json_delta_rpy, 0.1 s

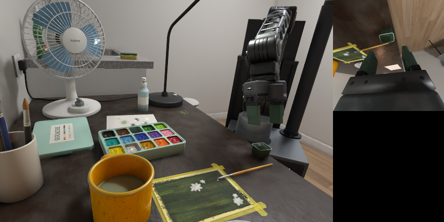R 359 3 103, 26 21 -94, -62 79 0, 62. Camera 936 -61 298, -87 -34 -35, -39 92 7

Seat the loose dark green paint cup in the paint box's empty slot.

{"arm": {"position": {"x": 0.2, "y": 0.0, "z": -1.3}}}
